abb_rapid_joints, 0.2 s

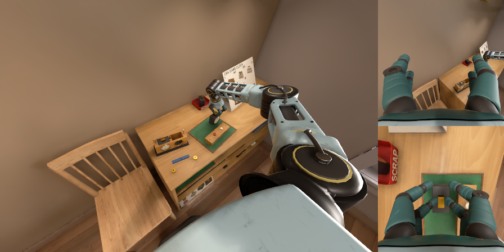R joints 76 59 -96 64 -112 70 2, 536 -545 116, 7 -37 -93, -98 -19 0, 28, tips 18 -22 131, 19 22 131, -19 13 131, -19 -13 131. L joints 25 55 21 141 -98 66 -75, 436 196 561, 79 -60 -14, -61 -79 -1, 112, tips 19 66 131, 19 -66 131, -19 -66 131, -19 66 131. Torso joints 776. Base. Head -33 48. Camera 120 -44 673, 55 -37 -75, -55 -83 0
T_ROB_R: MoveAbsJ [76.0,59.3,-95.7,63.6,-112.0,69.7,1.6], vmax, fine, tool0;
T_ROB_R: g_MoveTo 27.6;
T_ROB_R: Set_thumb [18.5,-21.8,131.5];
T_ROB_R: Set_index [18.6,22.0,130.6];
T_ROB_R: Set_middle [-18.6,12.6,130.8];
T_ROB_R: Set_ring [-18.6,-12.9,130.8];
T_ROB_L: MoveAbsJ [24.9,55.0,20.5,141.2,-98.5,66.0,-75.1], vmax, fine, tool0;
T_ROB_L: g_MoveTo 111.7;
T_ROB_L: Set_thumb [18.6,66.1,131.0];
T_ROB_L: Set_index [18.6,-66.2,131.0];
T_ROB_L: Set_middle [-18.6,-66.1,131.0];
T_ROB_L: Set_ring [-18.6,66.2,131.0];
Set_torso [775.6];
Set_base [0.0,0.0,0.0];
Set_head [-33.4,48.4];

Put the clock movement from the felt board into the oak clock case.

T_ROB_R: MoveAbsJ [81.0,61.5,-94.2,73.4,-112.9,79.1,8.2], vmax, fine, tool0;
T_ROB_R: g_MoveTo 28.1;
T_ROB_R: Set_index [18.6,22.1,130.5];
T_ROB_R: Set_middle [-18.6,2.2,126.8];
T_ROB_R: Set_ring [-18.6,-1.8,126.7];
T_ROB_L: MoveAbsJ [24.8,54.9,20.7,141.1,-98.4,66.1,-75.2], vmax, fine, tool0;
Set_base [0.0,-0.1,0.0];
